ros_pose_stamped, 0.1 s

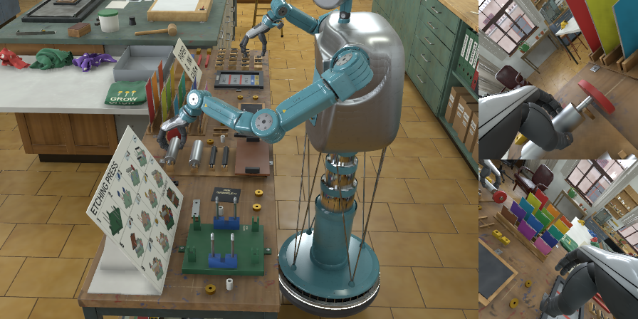R 352 -417 210, 0 0 -100, 100 0 0, 60, tips 15 10 124, 21 84 125, 4 85 125. L 639 109 44, 0 0 -100, -100 0 0, 36, tips 15 -21 124, 24 -72 125, 7 -72 125. Base. Camera 353 1636 949, 3 -85 -53, -100 -3 0
right_pose: {position: {x: 0.3515, y: -0.4171, z: 0.2096}, orientation: {x: 0.707, y: 0.707, z: 0.000, w: 0.000}}
right_gripper: {position: 0.0597}
right_thumb: {thumb_x: 0.0153, thumb_y: 0.0097, thumb_z: 0.1242}
right_index: {index_x: 0.0211, index_y: 0.0841, index_z: 0.1253}
right_middle: {middle_x: 0.0041, middle_y: 0.0846, middle_z: 0.1251}
left_pose: {position: {x: 0.6394, y: 0.1087, z: 0.0444}, orientation: {x: 0.706, y: -0.708, z: 0.002, w: 0.001}}
left_gripper: {position: 0.0359}
left_thumb: {thumb_x: 0.0153, thumb_y: -0.0215, thumb_z: 0.1243}
left_index: {index_x: 0.0239, index_y: -0.0723, index_z: 0.1254}
left_middle: {middle_x: 0.0066, middle_y: -0.0724, middle_z: 0.1254}
base: {forward: 0.0000, left: 0.0000, turn_left: 0.000}

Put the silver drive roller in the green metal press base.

right_pose: {position: {x: 0.3515, y: -0.4172, z: 0.2096}, orientation: {x: 0.707, y: 0.707, z: 0.000, w: 0.000}}
right_thumb: {thumb_x: 0.0154, thumb_y: 0.0094, thumb_z: 0.1242}
right_index: {index_x: 0.0210, index_y: 0.0844, index_z: 0.1254}
right_middle: {middle_x: 0.0042, middle_y: 0.0848, middle_z: 0.1251}
left_pose: {position: {x: 0.6391, y: 0.1086, z: 0.0441}, orientation: {x: 0.706, y: -0.708, z: 0.001, w: 0.001}}
left_gripper: {position: 0.0187}
left_thumb: {thumb_x: 0.0173, thumb_y: -0.0509, thumb_z: 0.1148}
left_index: {index_x: 0.0215, index_y: -0.0550, index_z: 0.1213}
left_middle: {middle_x: 0.0061, middle_y: -0.0571, middle_z: 0.1200}
base: {forward: -0.0001, left: 0.0000, turn_left: 0.000}
